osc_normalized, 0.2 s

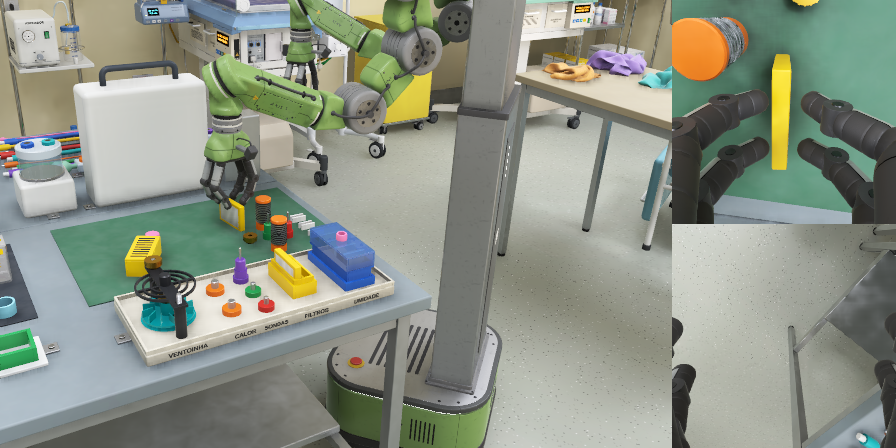R 443 -194 117, 0 0 -100, 1 100 0, 126, tips 18 -74 147, 18 74 147, -18 74 147, -18 -74 147. L 340 458 62, 0 0 -100, 50 87 0, 20, tips 18 18 146, 18 -18 147, -18 -18 147, -18 18 146. Base. Camera -294 1670 650, 28 -86 -43, -94 -33 3

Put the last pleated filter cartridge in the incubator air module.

[0.000, 0.000, 0.000, 0.000, 0.000, 0.000, -1.00, 0.000, 0.000, 0.000, 0.000, 0.000, 0.000, 0.000, 0.000, 0.000, 0.000, 0.000, 0.000, 0.000, -0.002, -0.038, 0.000, 0.000, 0.000, 0.68, 0.000, 0.000, 0.000, 0.000, 0.000, 0.000, 0.000, 0.000, 0.000, 0.000, 0.000, 0.000, 0.000, 0.000, 0.000]
